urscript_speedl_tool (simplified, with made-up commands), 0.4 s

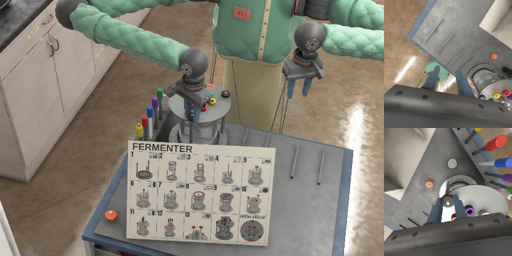R 26 1096 1235, 0 100 0, -72 0 70, 26. L 356 1015 1259, 0 100 0, -98 0 -22, 40. Base. Camera 1304, 2 68 73, 100 -2 0

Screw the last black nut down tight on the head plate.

right: speedl(in_tool([0.001, 0.002, 0.000, 0.00, 0.00, 0.75]), a=5)
right: rq_move(255)
left: speedl(in_tool([0.000, 0.000, 0.000, 0.00, 0.00, 0.00]), a=5)
left: rq_move(163)
set_base([0.000, 0.000, 0.000])
